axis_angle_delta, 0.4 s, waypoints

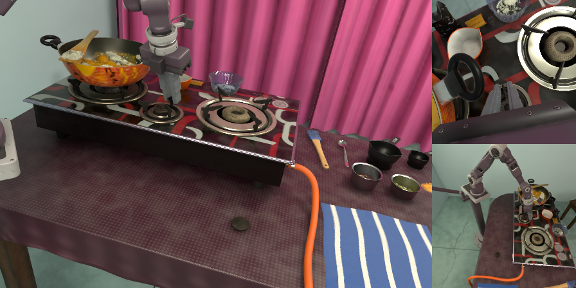R 552 172 153, 26 16 -95, 54 -84 1, 16. Camera 193 -589 535, 48 71 -52, 86 -50 11

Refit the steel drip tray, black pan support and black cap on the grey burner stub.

position: -1.5 -2.5 4.3; rotation: 0.35 -0.34 -0.87 1.1; gripper: 5.6
